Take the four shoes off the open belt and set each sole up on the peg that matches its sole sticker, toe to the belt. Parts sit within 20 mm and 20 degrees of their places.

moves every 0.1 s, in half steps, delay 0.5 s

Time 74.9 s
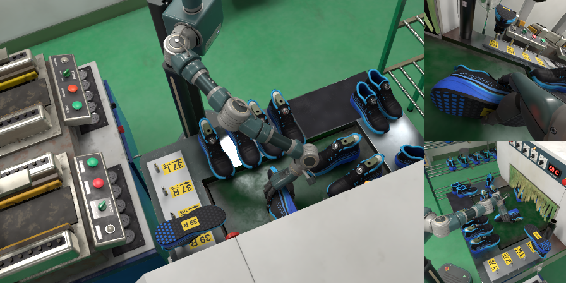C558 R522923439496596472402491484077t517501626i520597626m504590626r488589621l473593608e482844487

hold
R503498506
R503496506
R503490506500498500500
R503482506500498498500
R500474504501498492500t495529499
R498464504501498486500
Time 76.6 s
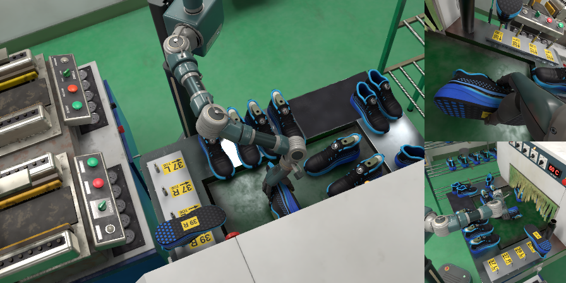C558 R522912439524594477404520482073t511503626i520595626m503589626r488589621l473590609e462831473

R490418505493524466500t503528498i500482501m501487498l501501500
R489408507489530467500
R488402505487538469500
R490396505485542469500
R490394505485544469500t501525498i501479502m501484498l500499500
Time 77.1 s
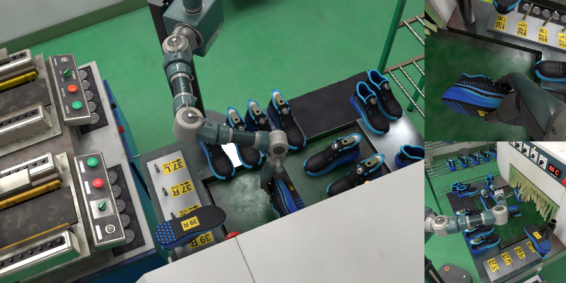C558 R522900439552582477414550486071t514507626i520596626m503591626r488589621l471588610e443825467

R490396505485544471500e482480502
R492406505488540473500e494476503
R494420505488534477500t499524498l499502500
R496434504490526481500
R496450504493520487500
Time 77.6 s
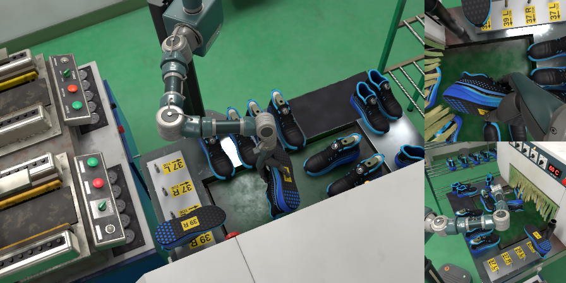C558 R520875438561562450431572506071t515509627i519598626m503593626r488589621l472589609e429820467

R496466504493512491500l500498501
R496482504
hold
R499492506498500500500
Rt497524498i502477502m502483498
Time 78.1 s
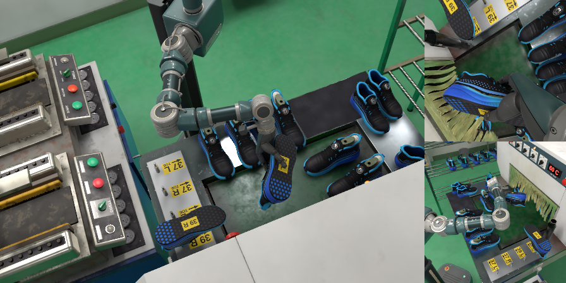C558 R518854437552545427452586518072t514509627i519599625m503593626r488589621l471590609e426815467

hold
B497501495
B489502482
B479504464
B469506448
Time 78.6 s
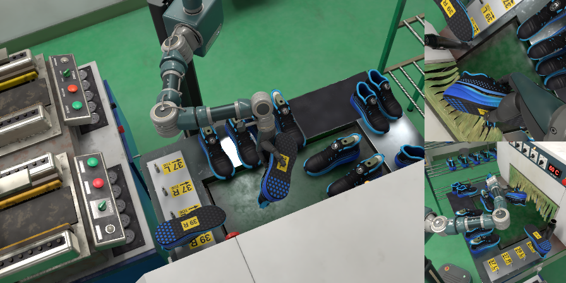C558 R518852437550542425455587519072t515509627i519599625m503593626r488589621l472589609e427815467

R487488507 B464508439
B464508440
R503492506496500500500 B469507448
Rt496524497 B478505463
B489503481
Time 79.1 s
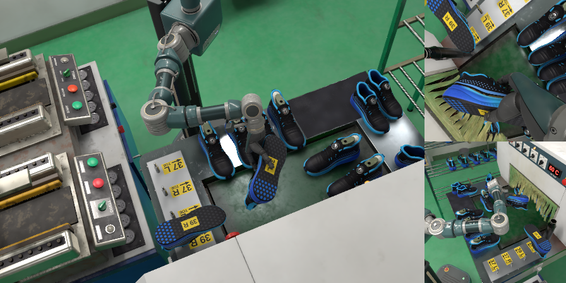C558 R503853435545543421456587522072t514509627i520598626m503593625r488589621l472589609e416815470

hold
hold
hold
hold
hold
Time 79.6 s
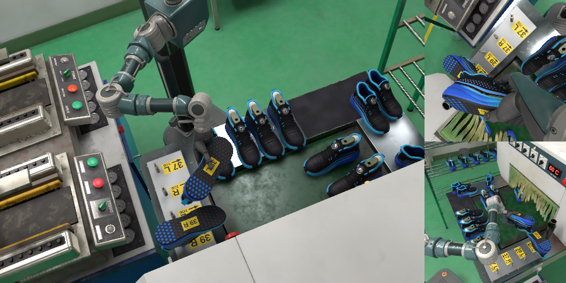C558 R456852437529542414461587530072t514509627i520599626m504593625r488589621l472589609e377815490

hold
hold
hold
hold
R497494506
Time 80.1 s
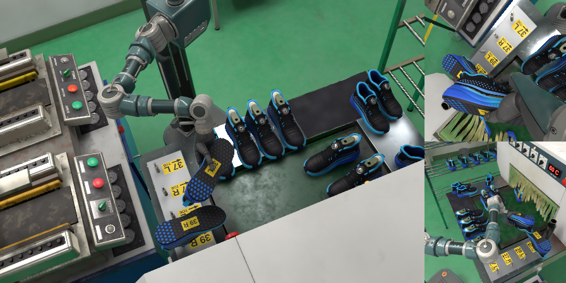C558 R458852436529542414461587530072t514509627i520598626m504593625r488589621l472589609e378815490

R488504505494506497500
R480516502491514493500
R468532499489522487500
R457546496484530483500
R447560493482538479500
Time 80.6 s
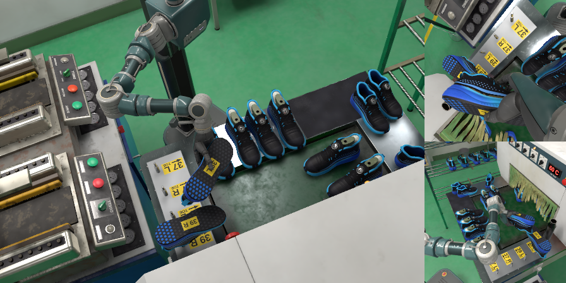C558 R458852436529542414461587530072t514509627i520598626m504593625r488589621l472589609e378815490

R443566489480542476500
R441570487478544474500
R443566487478542476500t495524498i502477502l499500500
R451552486482536479500
R459538488484530483500
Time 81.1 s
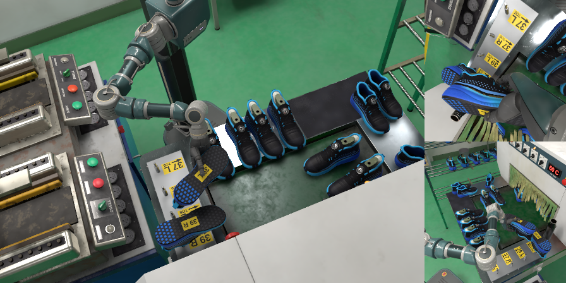C558 R449862434515531406477593528072t514509626i520598626m504593625r488589621l472589609e373819491

R469524491487524487500
R479512494491516493500
R492500499
R498494504498502500500
hold
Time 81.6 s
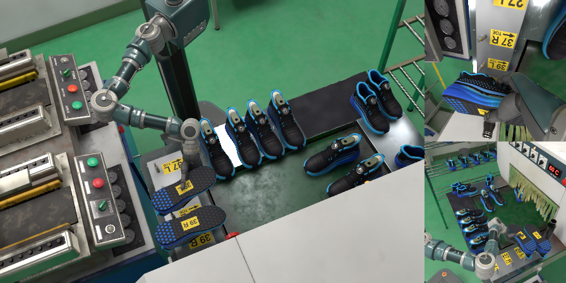C558 R433880429483515403507599514072t514509627i521599626m504593625r488589621l471589609e367826493

hold
Rt493524497l501500500
hold
R500492502
hold
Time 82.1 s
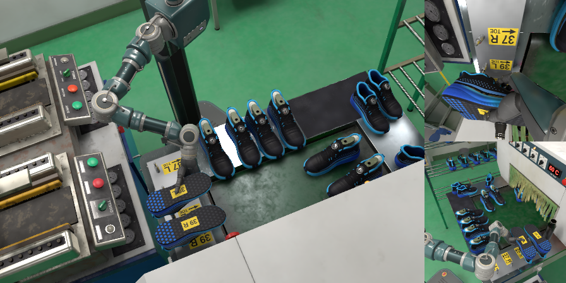C558 R429884428474512404515599508072t515509627i521599626m504593625r488589621l471589610e366828493

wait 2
R498496504496498502500
R498500502
R498502502498498502500
R500500502498498502500
R502498502
R502498502
